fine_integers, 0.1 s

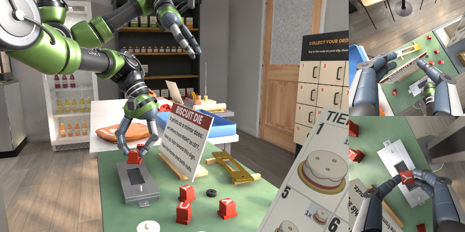R 317 55 95, -19 -29 -94, -96 25 12, 21, tips 0 -18 145, 12 20 146, -12 20 146. L 494 159 352, 52 -22 -83, -39 -92 0, 42, tips 0 30 146, 12 -29 147, -12 -29 147. Base. Camera 344 -605 328, 12 97 -21, 99 -12 -2
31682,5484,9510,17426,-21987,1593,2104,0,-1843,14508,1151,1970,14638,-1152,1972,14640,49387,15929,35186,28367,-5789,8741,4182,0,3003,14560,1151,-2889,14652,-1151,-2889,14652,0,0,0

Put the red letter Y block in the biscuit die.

31967,4354,9660,19252,-20567,2079,634,0,-1102,14200,1152,1334,14448,-1151,1287,14454,49388,15926,35190,28376,-5792,8741,4251,0,3031,14565,1151,-2926,14673,-1151,-2926,14673,21,1,0
